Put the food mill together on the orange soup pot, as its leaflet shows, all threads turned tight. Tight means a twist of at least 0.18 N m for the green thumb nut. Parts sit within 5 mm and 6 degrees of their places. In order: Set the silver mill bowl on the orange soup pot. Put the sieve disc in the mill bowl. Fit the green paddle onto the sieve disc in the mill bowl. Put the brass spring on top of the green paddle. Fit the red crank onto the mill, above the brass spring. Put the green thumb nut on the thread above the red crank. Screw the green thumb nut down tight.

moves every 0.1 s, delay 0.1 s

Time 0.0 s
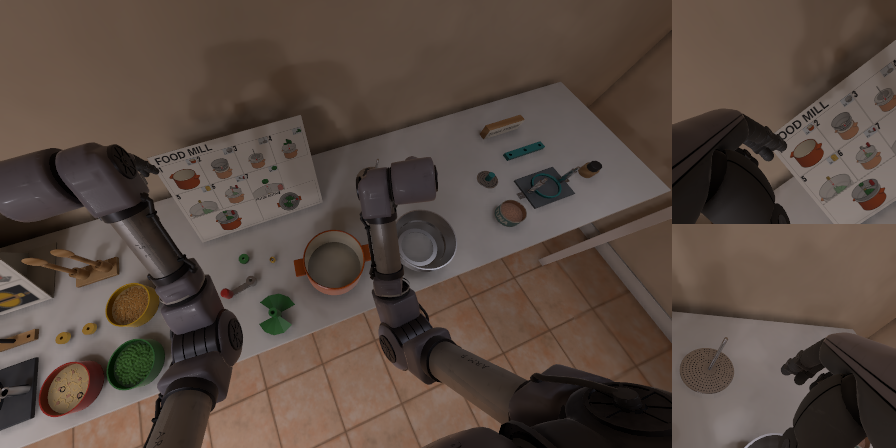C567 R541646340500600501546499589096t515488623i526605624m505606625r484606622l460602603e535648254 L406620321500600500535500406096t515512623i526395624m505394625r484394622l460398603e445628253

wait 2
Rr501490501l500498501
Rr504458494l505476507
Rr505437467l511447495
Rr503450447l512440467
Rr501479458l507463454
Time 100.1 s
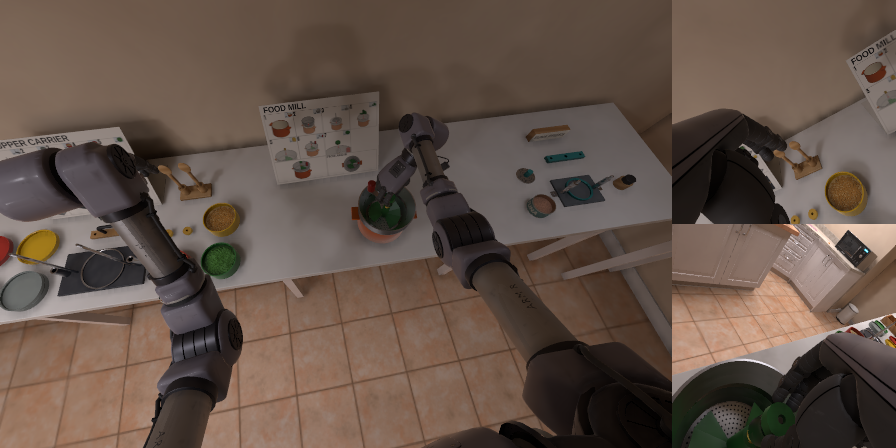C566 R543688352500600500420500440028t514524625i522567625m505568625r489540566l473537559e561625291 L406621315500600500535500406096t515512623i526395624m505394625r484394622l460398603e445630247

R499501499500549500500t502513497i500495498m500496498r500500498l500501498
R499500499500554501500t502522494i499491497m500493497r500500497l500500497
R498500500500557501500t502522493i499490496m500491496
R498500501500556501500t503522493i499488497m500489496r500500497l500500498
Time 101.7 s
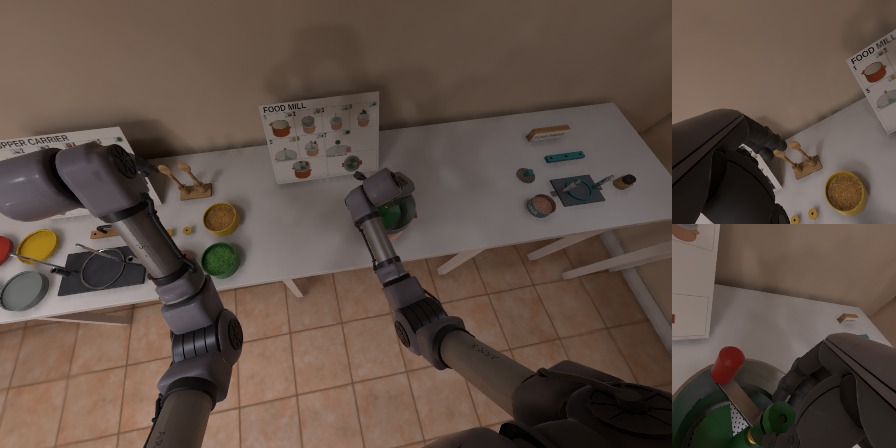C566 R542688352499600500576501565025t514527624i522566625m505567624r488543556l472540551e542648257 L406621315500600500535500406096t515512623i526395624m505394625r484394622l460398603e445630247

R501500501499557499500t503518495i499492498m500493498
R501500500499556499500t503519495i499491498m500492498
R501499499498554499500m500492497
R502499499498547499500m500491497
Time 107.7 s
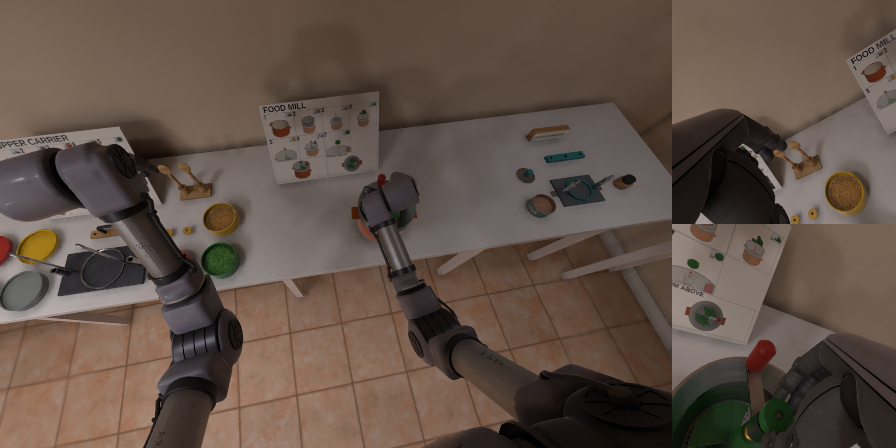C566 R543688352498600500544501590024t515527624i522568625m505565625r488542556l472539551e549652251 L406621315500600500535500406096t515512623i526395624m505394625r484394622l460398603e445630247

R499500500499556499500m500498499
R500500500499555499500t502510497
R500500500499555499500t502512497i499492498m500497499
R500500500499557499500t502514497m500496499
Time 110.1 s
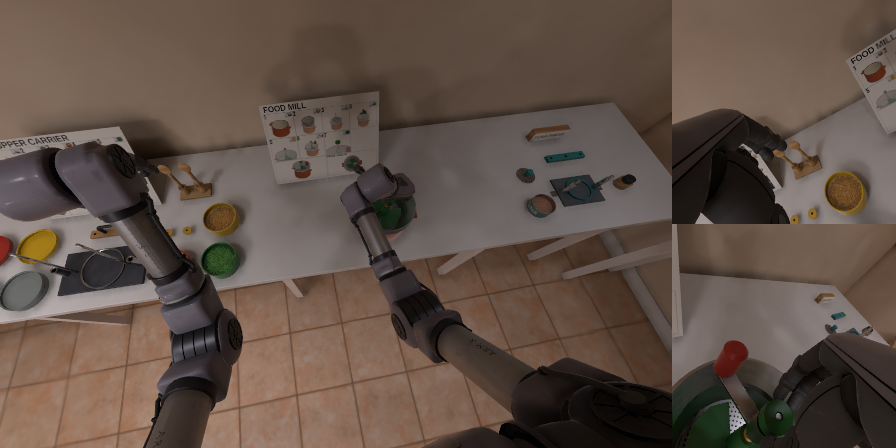C566 R543688352500600499575500566032t515523624i523571625m505570625r488541559l473539553e543649256 L406621315500600500535500406096t515512623i526395624m505394625r484394622l460398603e445630247

R500500501500445501500i500501500m500501500r500499504l500499504
R500500501501444501500m500501500
R499500501501444501500r500500502l500500502
R499500501500444501500l500500501
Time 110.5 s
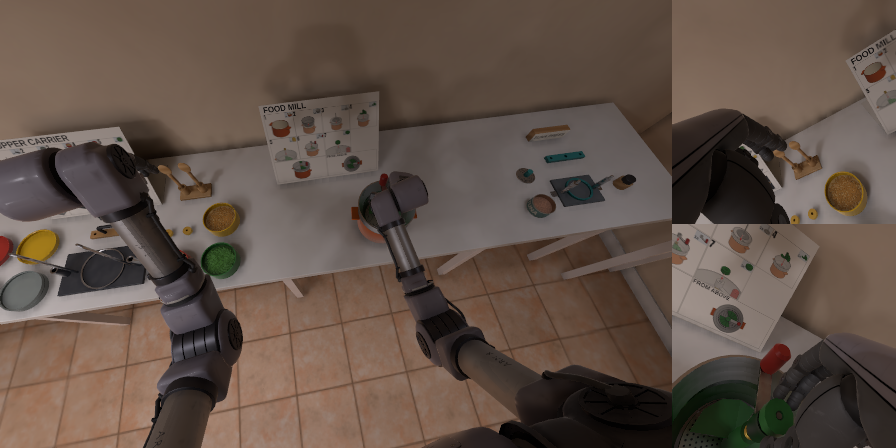C566 R543688352501600499504501600034t515523624i523571625m505571625r489540565l473538558e557653249 L406621315500600500535500406096t515512623i526395624m505394625r484394622l460398603e445630247

R499499501500445502500
R499500501499444502500
R500499501499444501500
R499499501499444501500
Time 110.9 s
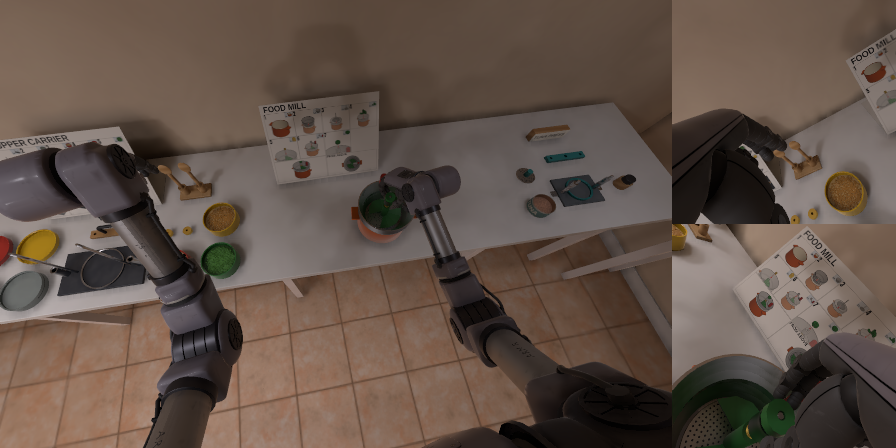C566 R543689352502600500430501572034t515523624i523572625m505571625r489540566l473538559e574650257 L406621315500600500535500406096t515512623i526395624m505394625r484394622l460398603e445630247

R500499500499443502500
R500499500499444502500
R500499500499444501500
R499499500499446501500
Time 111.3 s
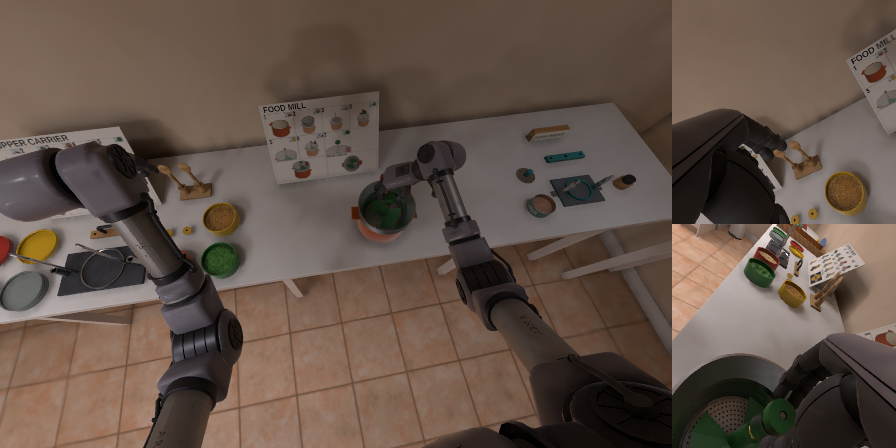C566 R544689352501600501400501499034t515523624i523572625m505571625r489540566l473538559e574639275 L406621315500600500535500406096t515512623i526395624m505394625r484394622l460398603e445630247

R499498500498452500500
R499497499498462500500
R498497498499478500500
hold
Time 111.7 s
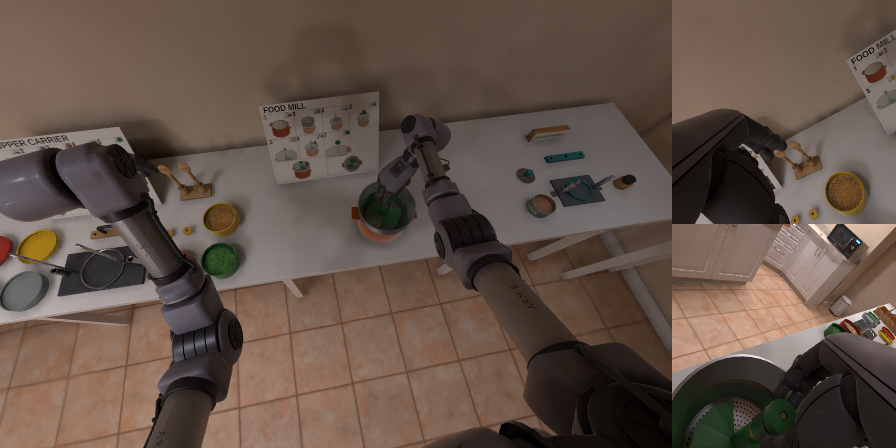C566 R543689352500600501422500437034t515523624i523572625m505571625r489540566l473538559e560622293 L406621315500600500535500406096t515512623i526395624m505394625r484394622l460398603e445630247

hold
R500500500
hold
Rt500502500i500499500m500498500
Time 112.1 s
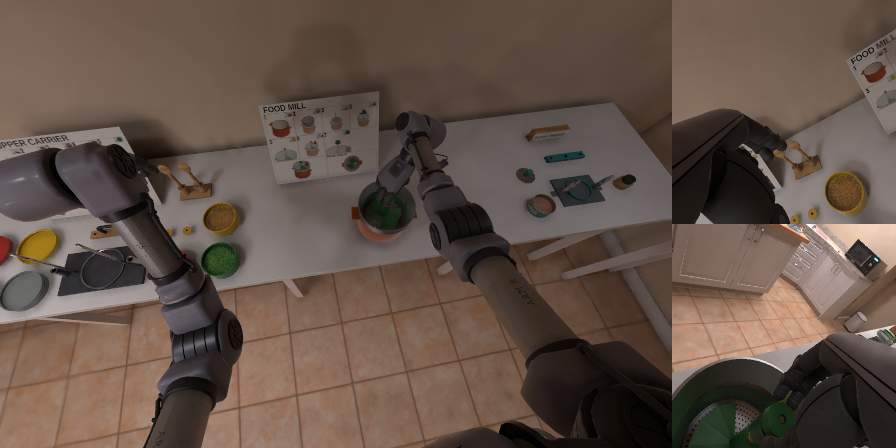C566 R543688352500600500427500432034t515523624i523572625m505571625r489540566l473538559e558620295 L406621315500600500535500406096t515512623i526395624m505394625r484394622l460398603e445630247

R500500500500502500500t500505500i500495500m500495500
R500500500500506500500m500495500
R500501500500515500500t500499500i500495500m500496500
R499500499500524500500t501505499i500499500m500498499
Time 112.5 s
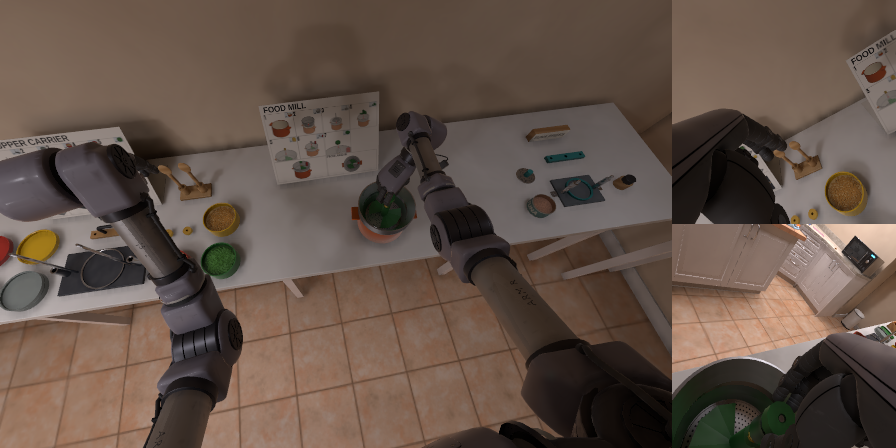C566 R543688352500600500425500434028t515525625i522568625m505568625r489540566l473538559e559622294 L406621315500600500535500406096t515512623i526395624m505394625r484394622l460398603e445630247

R499501499500536500500t502515496i500495498m500494497r500500497l500500498
R500501499500546500500t503525492i499491497m500491496
R499500499500552501500t502522493i499490497r500500497l500500497
R499500499500551501500t503522493i499489497m500490497r500500497
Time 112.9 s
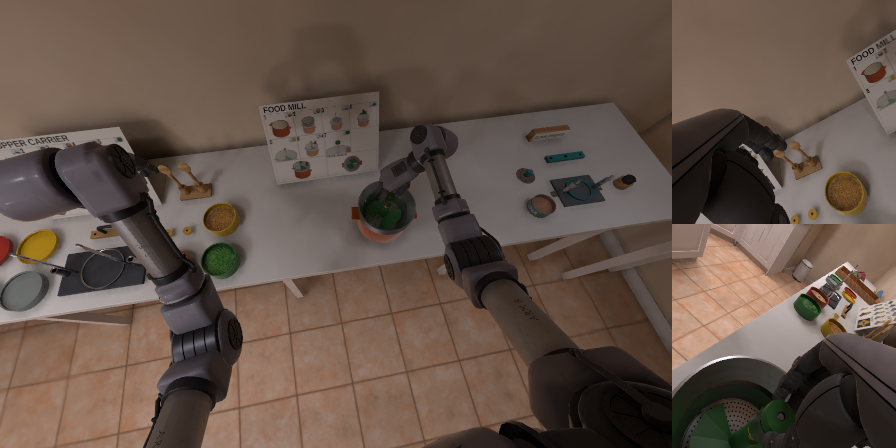C566 R543689352501600500402501478024t515527624i522567625m505566625r489540564l473538558e570635281 L406621315500600500535500406096t515512623i526395624m505394625r484394622l460398603e445630247

R499500500500552501500i499488497l500500498
R499500501501552501500r500500497l500500498
R498500500501552500500t503521494i499489497r500500497l500500498
R499500501501552500500t503519494i499490497m500492497l500501498
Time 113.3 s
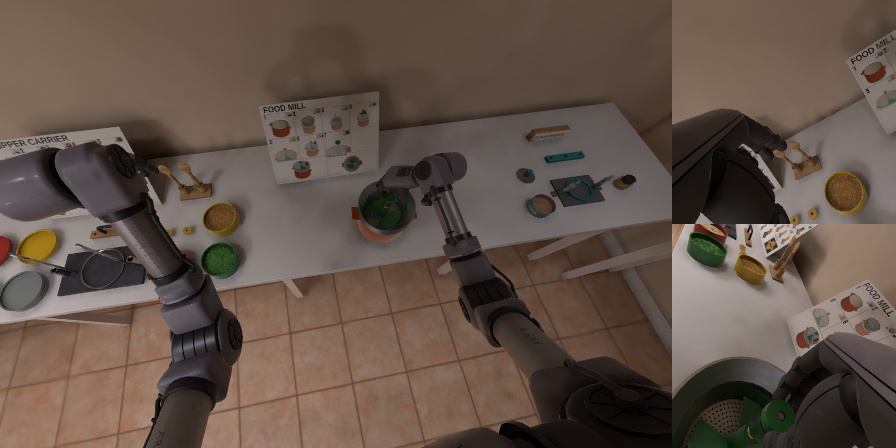C566 R543689352500600499413501550024t514527624i522567625m505566625r489540561l473538555e577647263 L406621315500600500535500406096t515512623i526395624m505394625r484394622l460398603e445630247

R499500501500552500500t503518495i499491498r500501497l500501498
R500500501500551499500t503517496i499492498m500493498l500501498
R499500501500552499500t503516496l500501498
R499500501501551499500t502515496m500494498r500501499
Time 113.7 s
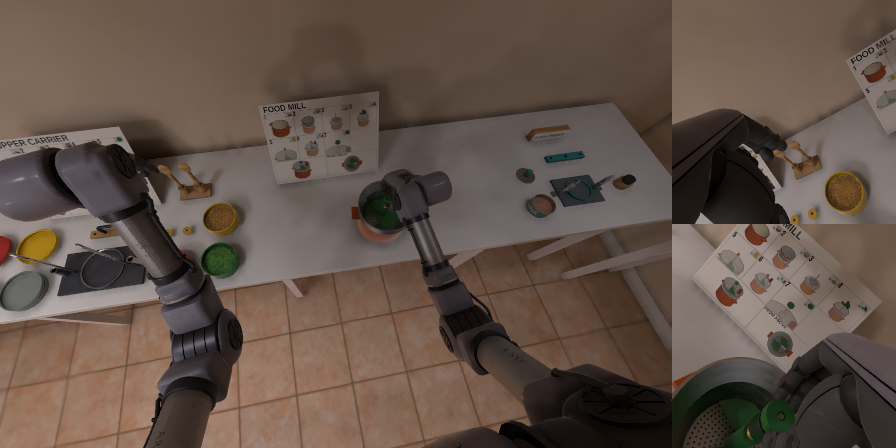C566 R542688352499600499471501596024t515527624i522567625m505566625r488541557l473539552e565653251 L406621315500600500535500406096t515512623i526395624m505394625r484394622l460398603e445630247

R499500501500552498500t502514496i499493498r500502499l500501499
R499500502500551498500t502513496
R499500502500543499500t502513497m500495498
R500500501500534499500
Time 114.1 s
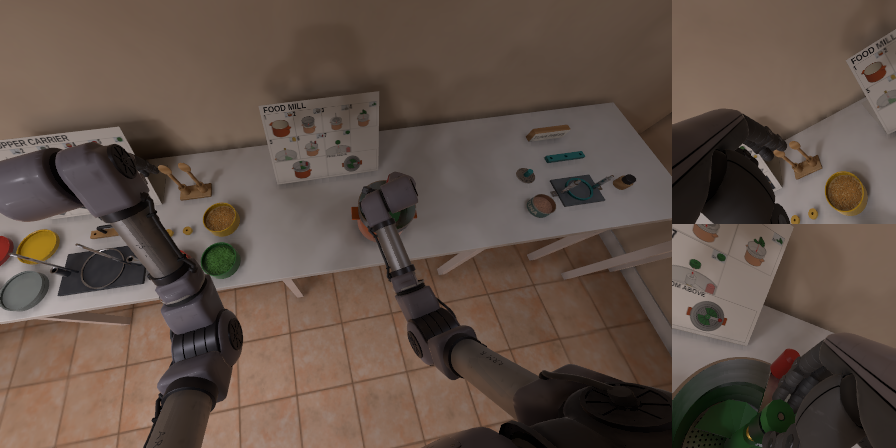C566 R542688352499600500543501590025t514527624i522567625m505566625r488543556l472540551e549652251 L406621315500600500535500406096t515512623i526395624m505394625r484394622l460398603e445630247

R500500500500519499500t503516496m500494498
R500500500500508499500i499493498
Ri499492498
R500500500499500499500
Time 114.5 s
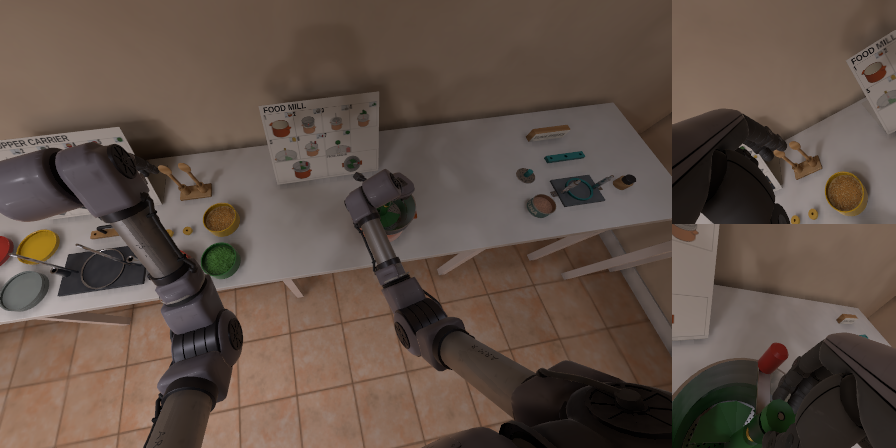C566 R542689352499600501569500572025t515527624i522567625m505566625r488543556l472540551e543649254 L406621315500600500535500406096t515512623i526395624m505394625r484394622l460398603e445630247

hold
Rt502511497i499494498m500495498
R500500500500497500500t501504499i500498499m500498499
R500500500500493500500t500499500i500501500m500501500
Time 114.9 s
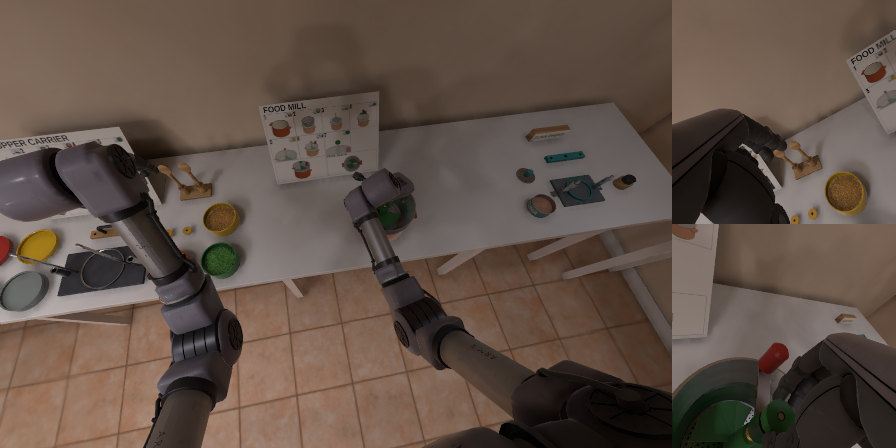C566 R542689352500600500569500572025t515527624i522567625m505566625r488543556l472540551e543649255 L406621315500600500535500406096t515512623i526395624m505394625r484394622l460398603e445630247

R500499500500485500500
R500499500500477500500t499499500m500501500
R501499500500473500500i500501500m500501500
R500499501500473501500t500497500i500503500m500503500
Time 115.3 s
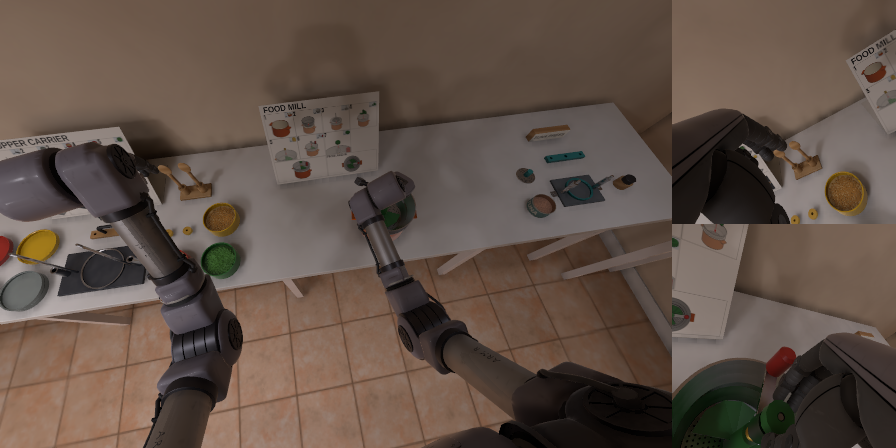C566 R542688352500600500553500585028t515525624i522569625m505568625r488543556l472540551e546651252 L406621315500600500535500406096t515512623i526395624m505394625r484394622l460398603e445630247

R500499502500477501500t500494500i500505500m500505500r500499503l500499502
R500499502500482500500t500494500i500503500r500499505l500499504
R500499501500490500500t500497500r500499505l500499504
Rr500499505l500499505
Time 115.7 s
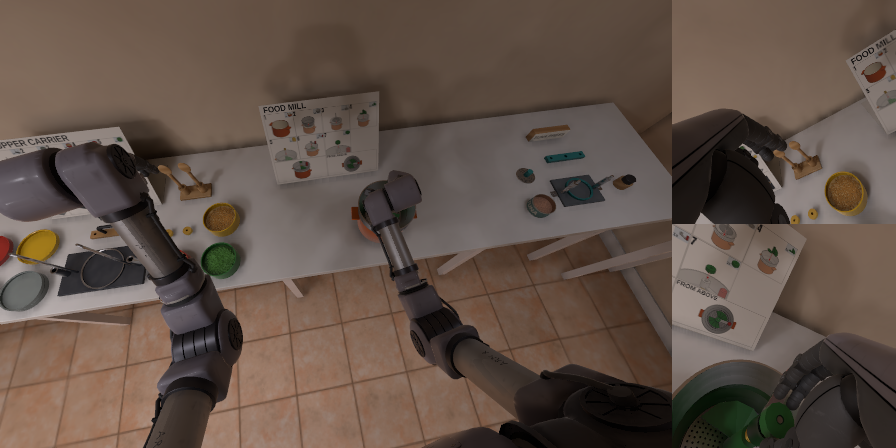C566 R542688353500600500522500598037t515520624i523573625m505572625r488542558l472539553e552653250 L406621315500600500535500406096t515512623i526395624m505394625r484394622l460398603e445630247

Rt500501500r500499505l500499504
Rr500499504l500499504
Rt500502500i500499500m500499500r500499503
Rt500505500i500496500m500495500
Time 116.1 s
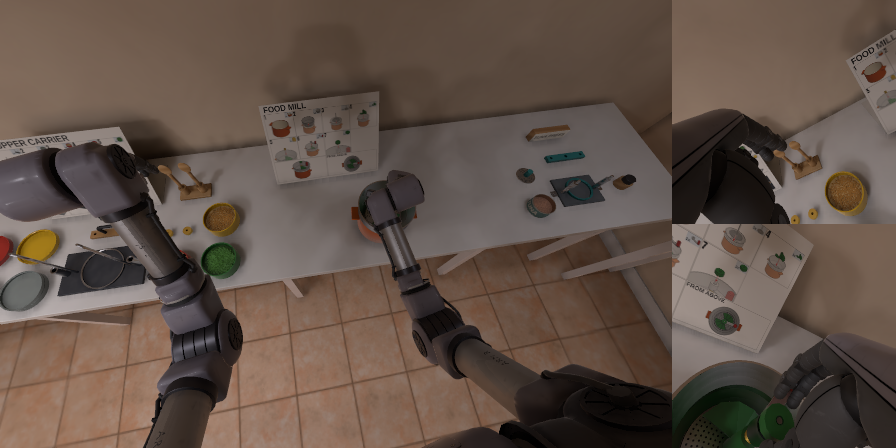C566 R542688353500600500519500598038t515520624i523573625m505573625r489541565l473538558e553653250 L406621315500600500535500406096t515512623i526395624m505394625r484394622l460398603e445630247

Rt500508500i499492500m500492500
Rt500510500i499490500m500490500
Rt500501500i500495500m500499500
Rt501508498i500499499m500499499r500500499l500500499
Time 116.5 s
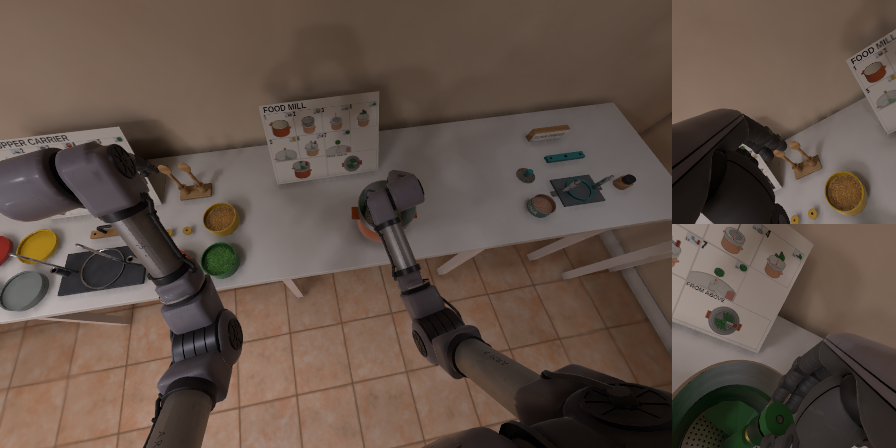C566 R542688353500600500519500598027t514525625i522567625m505566625r489540566l473538559e553653250 L406621315500600500535500406096t515512623i526395624m505394625r484394622l460398603e445630247

Rt502521493i500494497m500494496r500500497l500500497
Rt504531488i499488495m500488494
Rt504528490i499487496r500500497l500500498
Rt504528490i499484496m500485495r500500497l500500498
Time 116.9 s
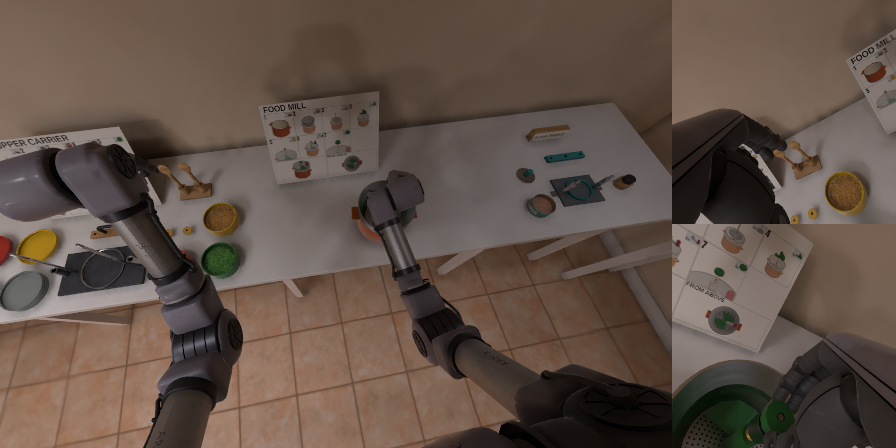C566 R542688353500600500519500598024t514528624i522567625m505566624r489540563l473538557e553653250 L406621315500600500535500406096t515512623i526395624m505394625r484394622l460398603e445630247

Rl500500498
R500501500500502500500r500500497l500500498
R500503500500504500500t504529489l500501498
R499504499500505500500i499486495m500487494r500501497l500501498
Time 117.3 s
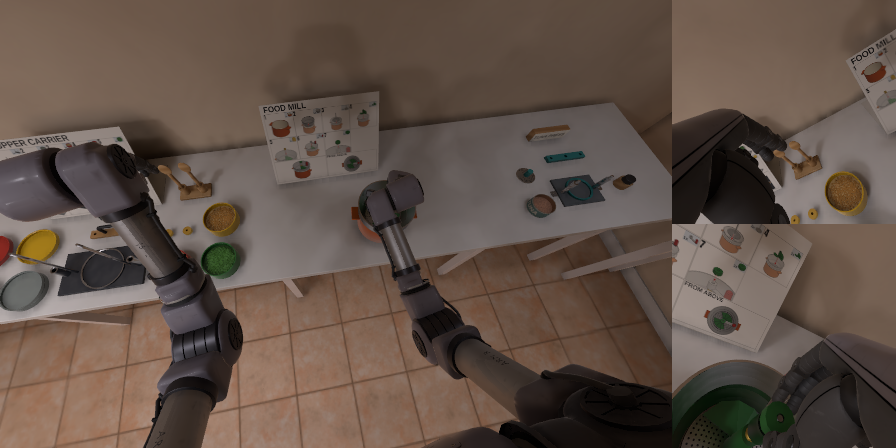C566 R542688353500600500521500598023t514527624i522566625m505565625r489540560l473538554e553653250 L406621315500600500535500406096t515512623i526395624m505394625r484394622l460398603e445630247

R500505499500506500500
R500506499500508500500t505530489r500501498l500501498
R500507499500510500500
R500508498499512500500
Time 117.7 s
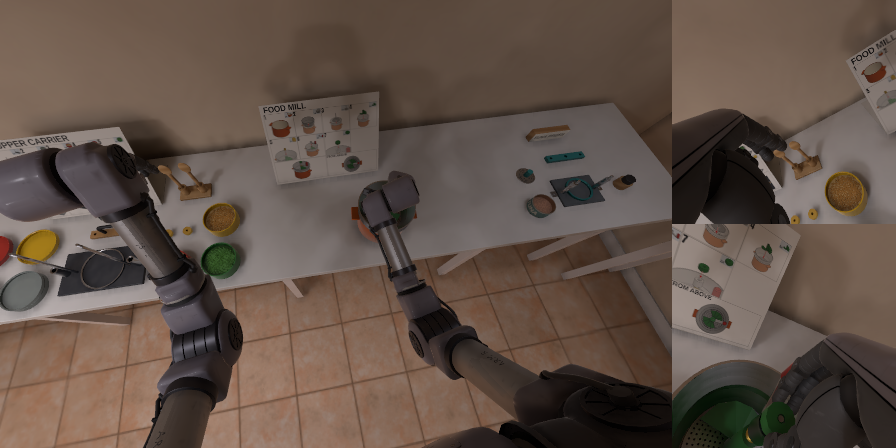C566 R542688353500600501530499595023t513527624i522565624m505565624r488541557l472539552e551653250 L406621315500600500535500406096t515512623i526395624m505394625r484394622l460398603e445630247

R500509498499517500500t506530489r500501499l500501499
R500509497499525500500
R500509497499532500500
R500508497499538500500
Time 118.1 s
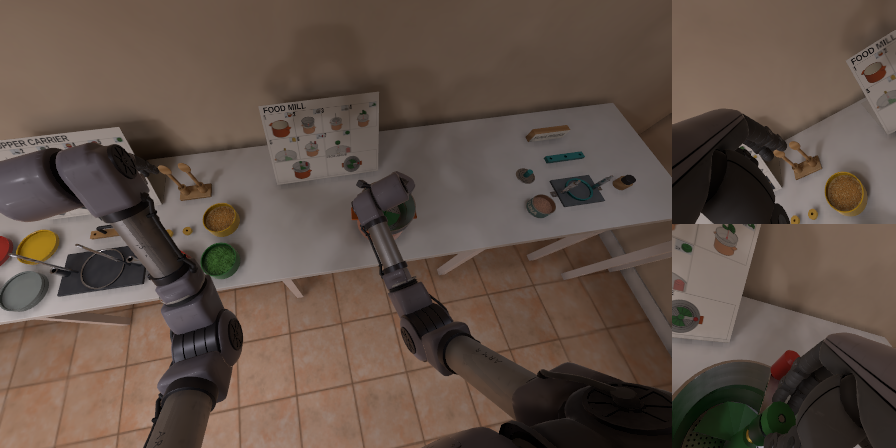C566 R542689353500600501556499583023t513526624i522565624m505564624r488542556l472540551e547651252 L406621315500600500535500406096t515512623i526395624m505394625r484394622l460398603e445630247

R500508497499542500500
R501508497499543500500t508531489i499488497m500488496r500501500
R501508497499543500500
R501508496499540500500
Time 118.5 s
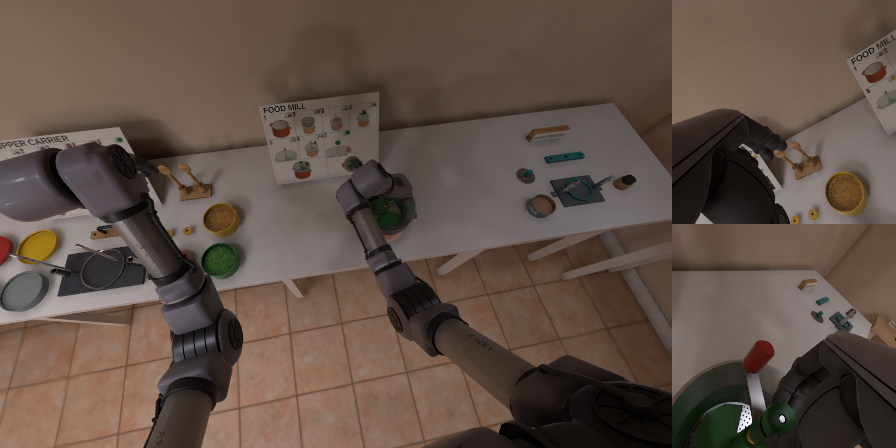C566 R542689353499600501593500537023t512526624i522565624m505565624r488543556l472540551e539645261 L406621315500600500535500406096t515512623i526395624m505394625r484394622l460398603e445630247

R500508496498535500500
R500508496498530500500
R500500499500493500500t511531488
hold
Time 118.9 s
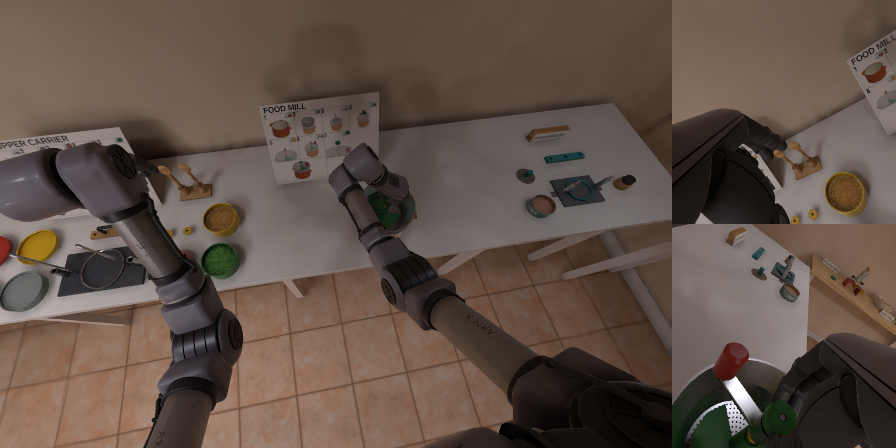C566 R542689353500600501600500496023t512527624i522565625m505566625r488543556l472540551e536636274 L406621316500600500535500406096t515512623i526395624m505394625r484394622l460398603e445630247

hold
Rt504529489i499485495
hold
R500501500
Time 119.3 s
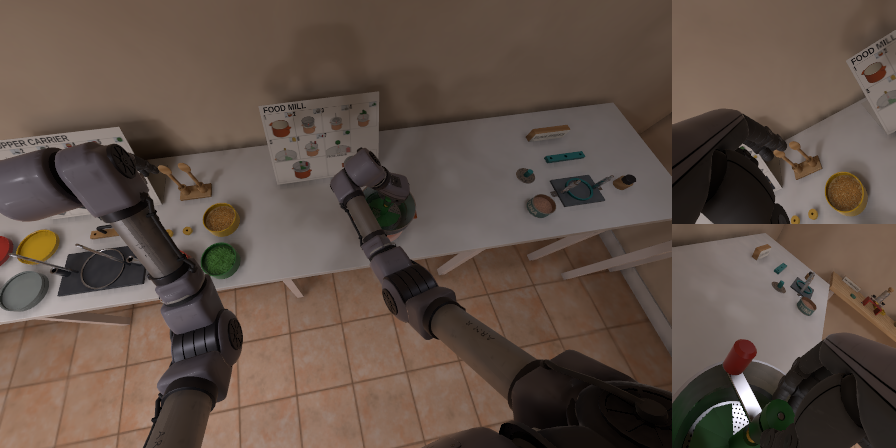C566 R542689353500600501599500512023t517527624i522566625m505565625r488543556l472540551e537640270 L406621315500600500535500406096t515512623i526395624m505394625r484394622l460398603e445630247

R500500501
R500499501
hold
Rt502525491i499487496m500489496
Rt501520494i499490497m500491497
hold
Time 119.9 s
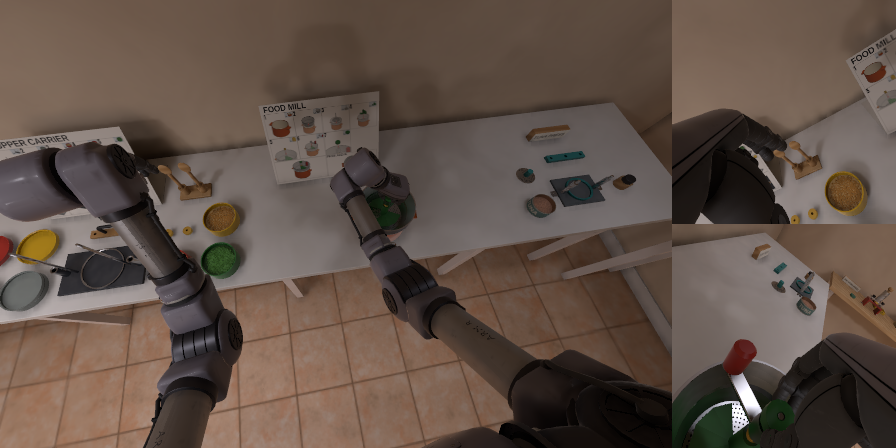C566 R542688353500600501599500512023t517527624i522566625m505565625r488543556l472540551e537639270 L406621315500600500535500406096t515512623i526395624m505394625r484394622l460398603e445630247

Rt501514496i499493498m500494498
R500500500500497500500t501505499i500498499m500498499
R500500500500492500500t501500500i500501500m500500499
R500500500501484500500m500501500
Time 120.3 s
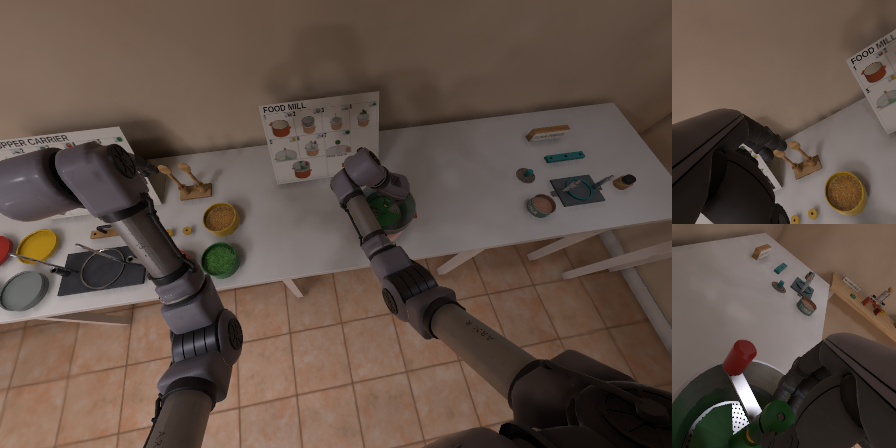C566 R542688353500600501599500513025t516526624i522567625m505566625r488543556l472540551e537640269 L406621315500600500535500406096t515512623i526395624m505394625r484394622l460398603e445630247

R500500501501474500500t500500499i500501500
R500501500500461501500t500500499i500501500m500501500
R500500500500451501500t500498500i500503500m500503500
R500500499500445500500t500496500m500504500
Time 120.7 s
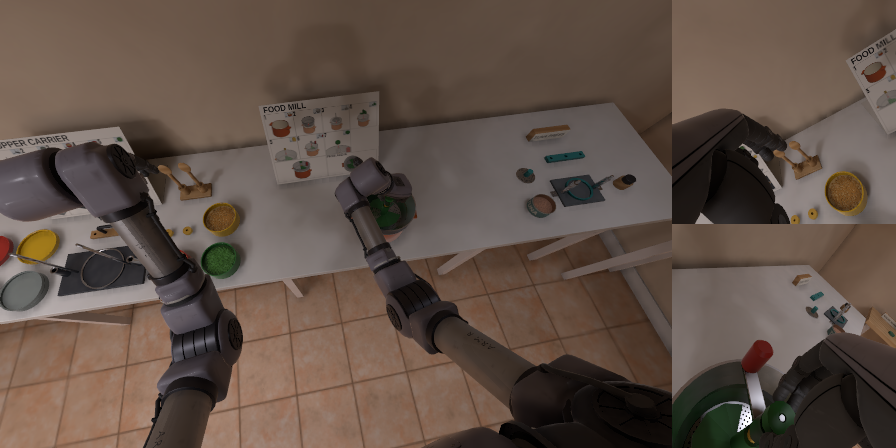C566 R542688353499600501588501548028t517525624i522569625m505568625r488543556l472540551e540646261 L406621315500600500535500406096t515512623i526395624m505394625r484394622l460398603e445630247

R501500499500444500500i500501500m500503500
R501500500501444500500t499498500m500501500r500499503l500499503
R501500500501444501500r500498506l501498505
R500500500500443501500i500501500r500497507l501498506
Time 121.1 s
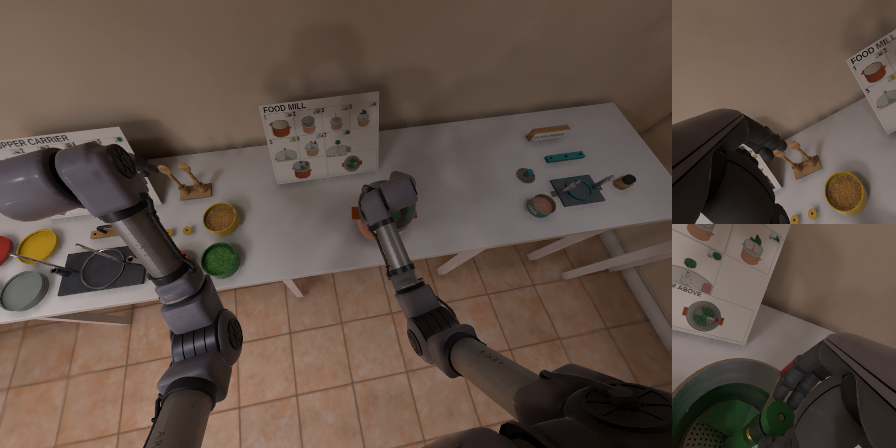C566 R542688353499600500527501596035t517521624i523571625m505571625r488543557l472540551e552653250 L406621315500600500535500406096t515512623i526395624m505394625r484394622l460398603e445630247

R500500500500444501500t499501500r500498506
R500500500500445501500r500499504l500499503
R501500500500444501500l500500502
R501500501499443501500l500500502
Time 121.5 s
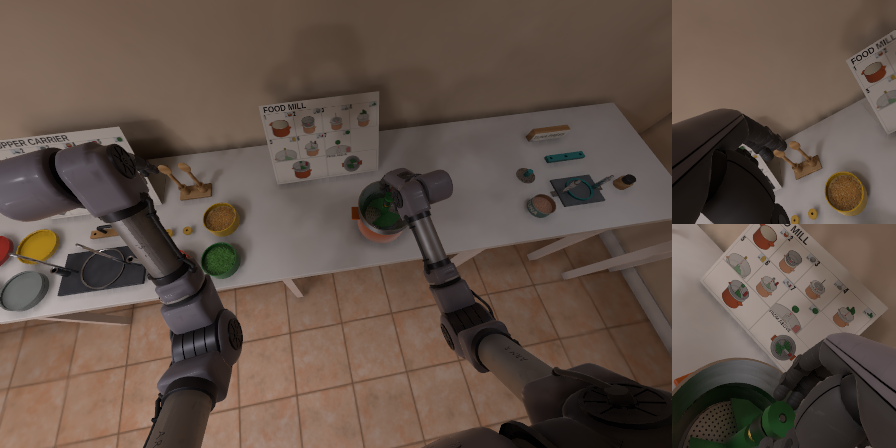C566 R542689352500600499448500586035t515522624i523572625m505571625r489540565l473538558e570651254 L406621315500600500535500406096t515512623i526395624m505394625r484394622l460398603e445630247

R500499501499446501500r500500501
R500499500499453501500
R500499499499464501500
R500499499499481501500
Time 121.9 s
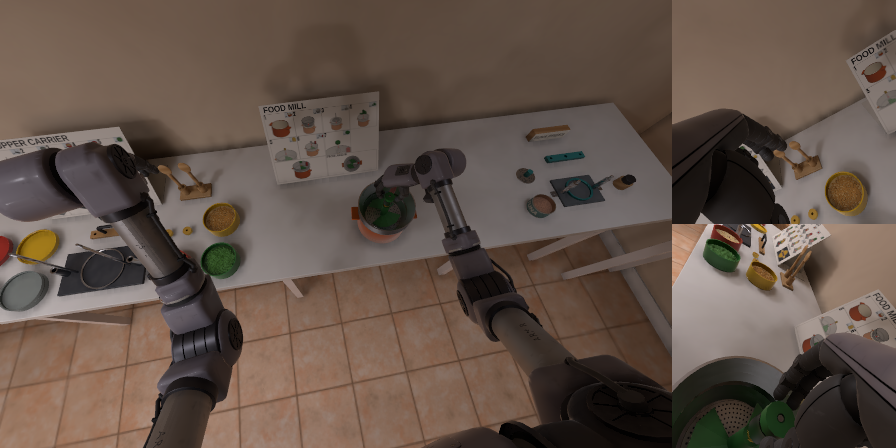C566 R542689353501600500403501526034t515522624i523572625m505571625r489540566l473538559e576643270 L406621315500600500535500406096t515512623i526395624m505394625r484394622l460398603e445630247

hold
R500501499499499500500
R500501500
hold
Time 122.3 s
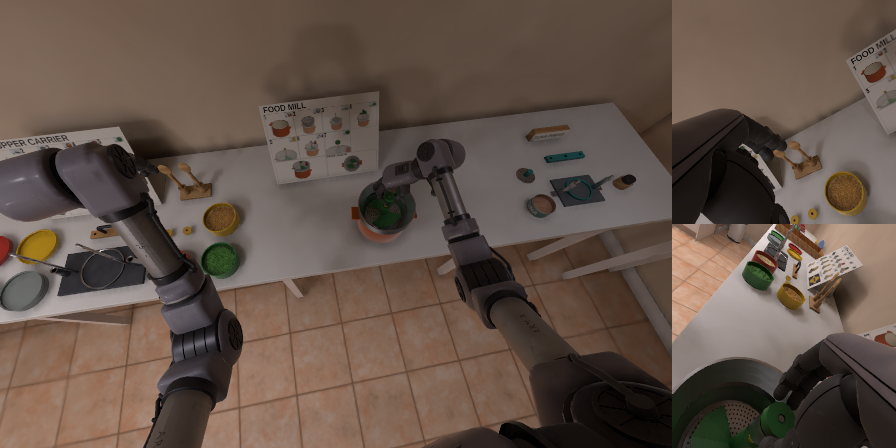C566 R542688352500600499400500509034t515522624i523572625m505571625r489540566l473538559e575640274 L406621315500600500535500406096t515512623i526395624m505394625r484394622l460398603e445630247

Rt500501500i500499500m500498500
R500500500500503500500t500504500i500496500m500496500
R500500500500507500500m500496500
R500500499500515500500i500496500m500496500
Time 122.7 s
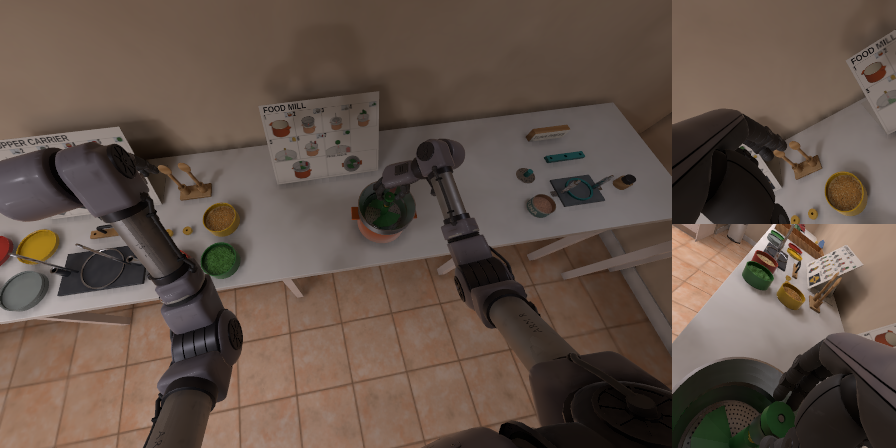C566 R542688353500600499401500511032t515523624i523570625m505569625r489540566l473538559e575640274 L406621315500600500535500406096t515512623i526395624m505394625r484394622l460398603e445630247

R500500499500525500500t500500501i500501500m500501500
R500501499500539500500t501512497i500495499m500495498r500500498l500500499
R500501500500549500500t502523493i499490497m500490496r500500497l500500497
R500501499500555500500t503528490i499487496m500486495r500500497
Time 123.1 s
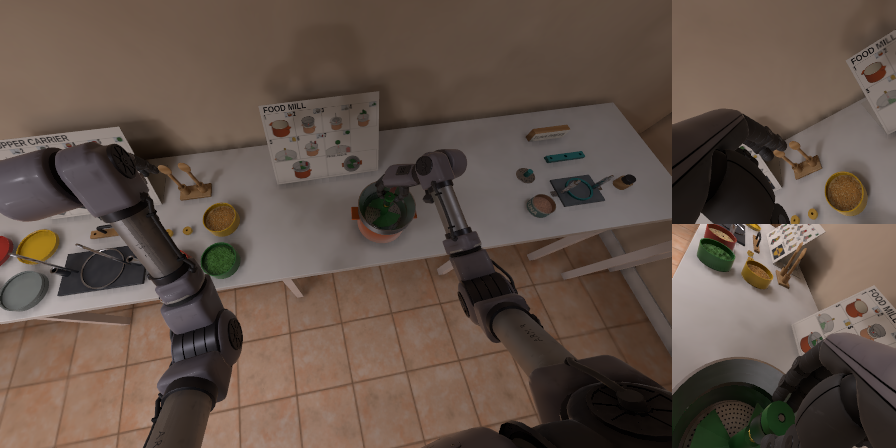C566 R542688353500600499410501544027t515525624i522568625m505567625r489540566l473538559e577645265 L406621315500600500535500406096t515512623i526395624m505394625r484394622l460398603e445630247

R500500500500555500500t504524491m500488495r500500497l500500498
R500500500500556500500t505524492i499486496m500486495r500500497l500500498
R500500500500552499500i499487496m500487495r500500497l500500498
R500500500500546499500t504522493i499488497m500488496r500500497l500500498
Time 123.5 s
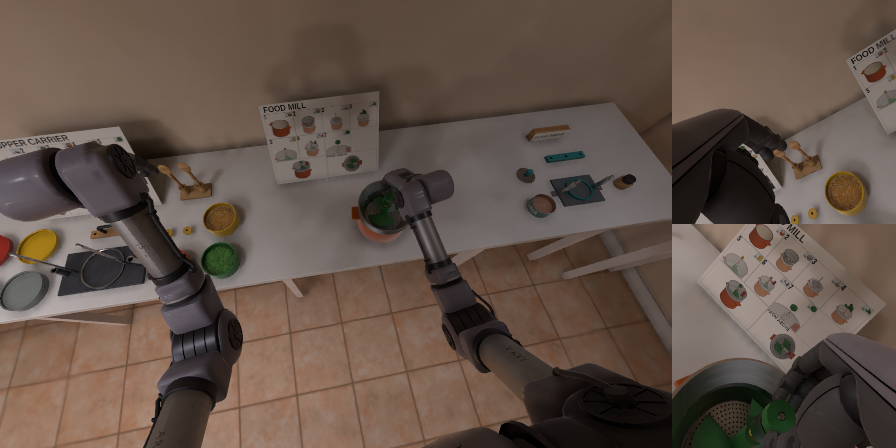C566 R543689352498600499468501595023t514528623i522567625m505566624r489540562l473538556e567653252 L406621315500600500535500406096t515512623i526395624m505394625r484394622l460398603e445630247

R499500500500535498500t504521494i499489498m500490497r500501497l500501498
R500500500500520498500t503518495i499490498m500491497l500501498
R500500500500507499500t503516496i499491498m500492497r500501498l500501498
Rt502514497i499493498m500493498r500501498l500501498
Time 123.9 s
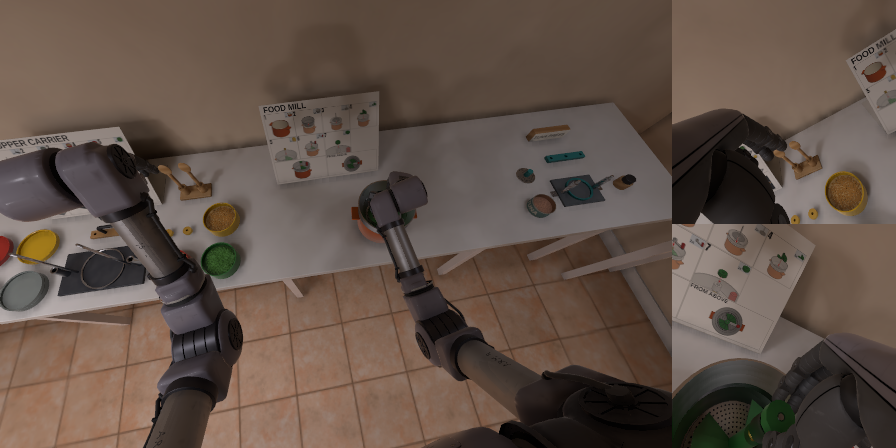C566 R542688352498600500519500598024t515527624i522567625m505566625r488541558l473539553e554653249 L406621315500600500535500406096t515512623i526395624m505394625r484394622l460398603e445630247

Rt502512497i500494498m500494498
Rt502511497m500495498r500501499l500501499
Rt502510497r500501499l500501499
hold
R500501499t502514497i499493499m500493498r500501500
Rt502517495i499491498m500492497
Rt502518495m500491497
hold
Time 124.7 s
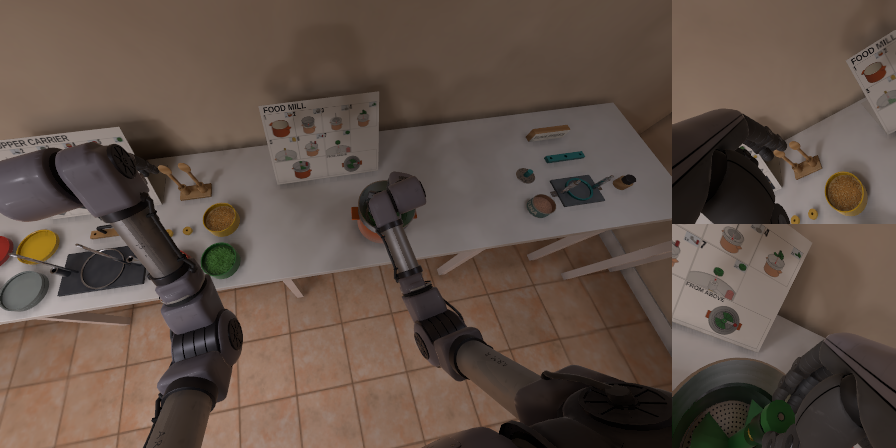C566 R543689352499600500520500598024t515527624i522567625m505566625r488543556l472540551e554653249 L406621315500600500535500406096t515512623i526395624m505394625r484394622l460398603e445630247

Rt502515496m500492497
R500501500500499500500t501507499i500496499m500496499
R501501500500496500500t500499500i500501500m500500501
R501500499500495500500m500501500
R500500499500494500500i500501500
R500499501500495500500t499500500i500501500m500501500
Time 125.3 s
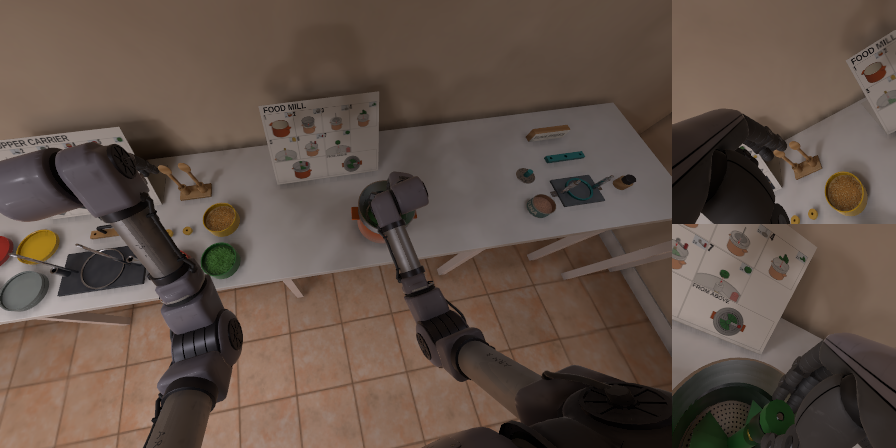C566 R543688352499600500515500599027t515525624i522569625m505567625r488543556l472540551e555653249 L406621315500600500535500406096t515512623i526395624m505394625r484394622l460398603e445630247

R500498502500496500500t500499500i500501500m500502500
R499498502t500495500i500505500m500506500r500499501l500500501
Rt500495500r500498505l500499504
R500500501t500496500i500503500r500497506
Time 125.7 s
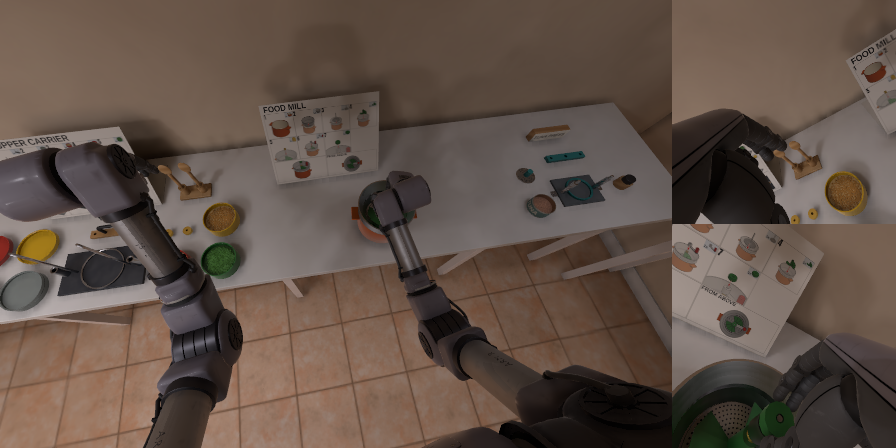C566 R543688353499600500510500600034t515522624i523572625m505571625r488543556l472540551e556653249 L406621315500600500535500406096t515512623i526395624m505394625r484394622l460398603e445630247

Rt500499500r500498507l500499504
Rt500501500i500499500r500499506l501498506
Rt500505500i500496500m500496500
Rt500508500i499492500m500493500
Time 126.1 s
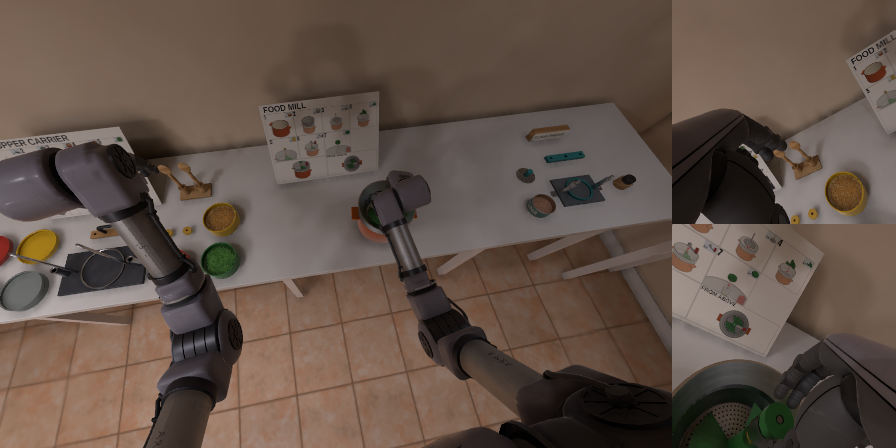C566 R543688353499600500510500600037t515521624i523573625m505573625r489540565l473538558e556653250 L406621315500600500535500406096t515512623i526395624m505394625r484394622l460398603e445630247

Rt500510500i499490500m500490500
Rt501500500i500497500m500495500
Rt501509498i500498499m500499499r500500499l500500499
R499500500t502521493i499492497m500494496r500500497l500500497
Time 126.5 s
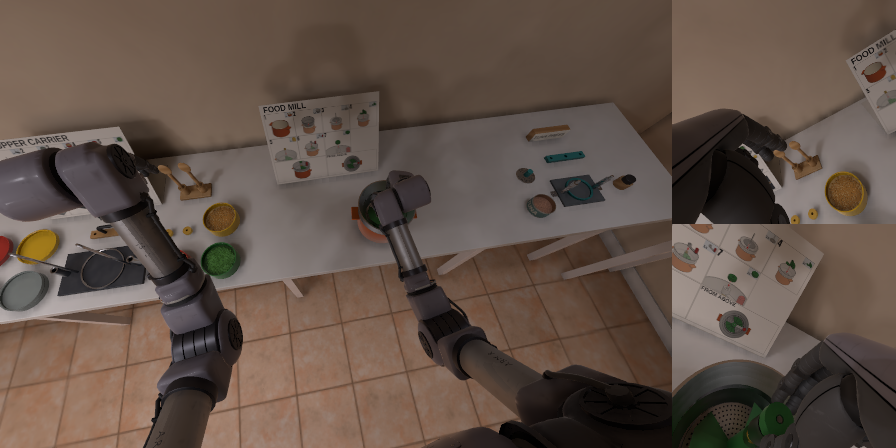C566 R543688353499600500510500600027t515524625i522566626m505566626r489540566l473537560e556653250 L406621315500600500535500406096t515512623i526395624m505394625r484394622l460398603e445630247

Rt502522493
Rt501519494i499491497m500493497r500500497l500500497
Rt501520494i499488496m500490496r500500497l500500498
Rl500500498
R500500501500501500500t502522493m500489496r500500497l500500498
